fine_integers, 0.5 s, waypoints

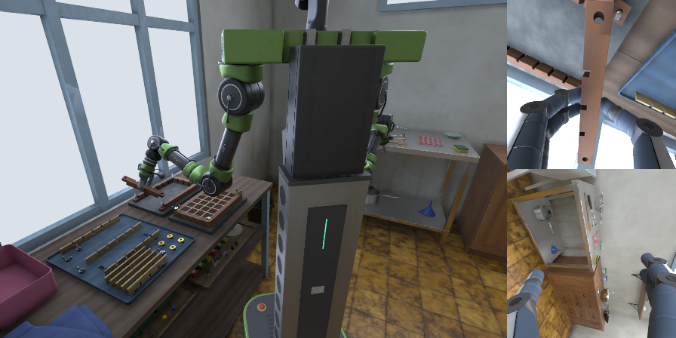R 432 -609 306, 65 -71 -28, 19 -21 96, 126, tips 0 -75 146, 12 74 147, -12 74 147. L 389 675 143, 33 35 -88, -92 33 -21, 19, tips 0 17 145, 12 -19 146, -12 -19 147. Base. Camera -791 317 721, 91 -14 -40, -15 -99 -1
43227,-60900,30622,17574,6772,5110,12610,0,-7485,14559,1152,7368,14672,-1151,7368,14672,38903,67516,14277,-15783,21205,1231,1894,0,1714,14500,1151,-1897,14635,-1152,-1884,14655,0,0,0

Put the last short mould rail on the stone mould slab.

43235,-60898,30617,17571,6771,5110,12610,0,-7483,14560,1152,7360,14675,-1151,7360,14675,41133,67333,9152,-13676,27320,193,396,0,541,14039,1152,-943,14294,-1152,-839,14307,4,-5,-3
